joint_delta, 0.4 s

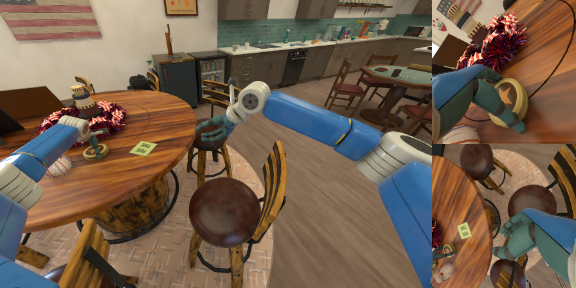R joints 75 42 -57 94 88 -64 140, 591 79 206, 0 94 -34, 38 -32 -87, 35, tips 15 22 124, 21 72 126, 4 72 125. L joints 54 59 -46 39 54 -52 37, 690 608 14, 1 2 -100, -76 -65 -2, 96, tips 16 16 121, 21 -96 125, 4 -97 125. Torso joints 655. Base. Head 3 39. Camera 125 7 530, 78 4 -62, 5 -100 0

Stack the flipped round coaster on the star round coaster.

R500500500501500500500499t500500500i500500500m500500500 L502511503517501487503500t499508495i500485497m500484498 B500500500
